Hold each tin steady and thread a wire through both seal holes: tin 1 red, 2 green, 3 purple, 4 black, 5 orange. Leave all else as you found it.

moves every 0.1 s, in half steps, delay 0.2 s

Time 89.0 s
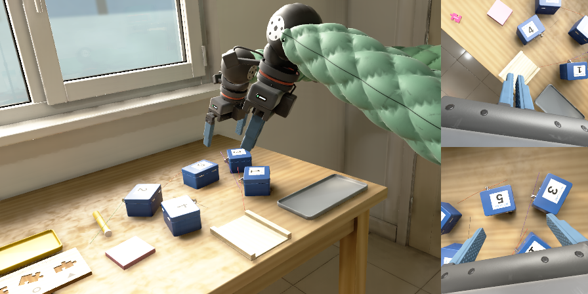C519 R493580493474593528573500568110e585547577 L506559412461590516537500593006e595553306

hold
hold
hold
hold
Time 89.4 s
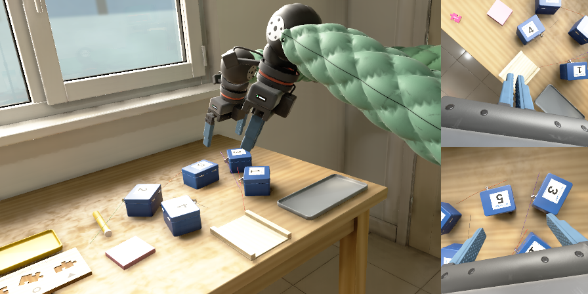C519 R493580493475593528573500568110e585547577 L506559412461590516537500593006e595553306

hold
hold
hold
hold
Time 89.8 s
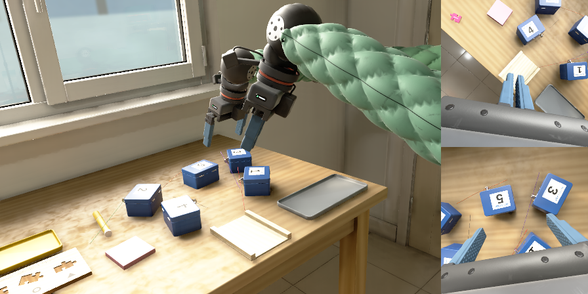C519 R493580493475593528573500568110e585547577 L506559412461590516537500593006e595553306

done
